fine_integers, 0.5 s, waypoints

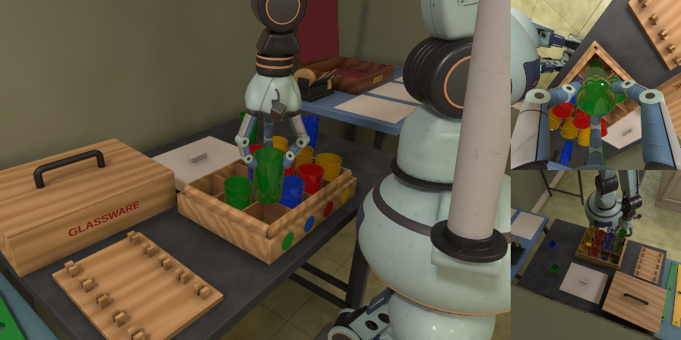R 231 136 184, 1 0 -100, 100 -1 1, 51, tips 0 -33 146, 29 17 147, -29 16 146. Base. Camera -26 707 482, 40 -79 -46, -89 -46 3
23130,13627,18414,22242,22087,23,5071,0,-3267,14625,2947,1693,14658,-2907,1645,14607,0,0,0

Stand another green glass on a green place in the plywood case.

23110,13746,17048,22230,22195,5,3579,0,-1578,14063,647,594,13658,-695,475,13671,4,1,0
